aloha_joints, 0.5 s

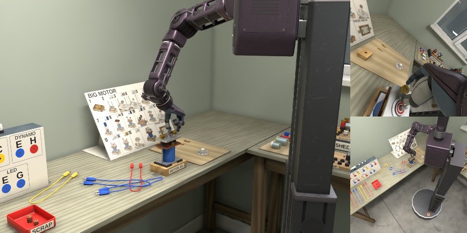R joints 76 38 -138 86 -96 70 9, 348 -308 152, 0 0 -100, -68 -73 0, 14, tips 12 21 104, 13 58 106, 6 37 62, -8 34 55, -18 33 50. Torso joints 925. Base. Camera 84 1118 599, 17 -95 -26, -98 -18 0
[1.323, 0.661, -2.407, 1.509, -1.674, 1.222, 0.151, 0.17, 0.012, 0.021, 0.104, 0.013, 0.058, 0.106, 0.006, 0.037, 0.062, -0.008, 0.034, 0.055, -0.018, 0.033, 0.050, 0.925, 0.000, 0.000, 0.000]

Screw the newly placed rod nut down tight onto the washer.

[1.302, 0.685, -2.461, 1.723, -2.190, 1.263, -0.011, 0.00, 0.013, 0.029, 0.103, 0.014, 0.049, 0.104, 0.005, 0.037, 0.061, -0.008, 0.034, 0.055, -0.018, 0.033, 0.049, 0.926, 0.000, 0.000, 0.000]
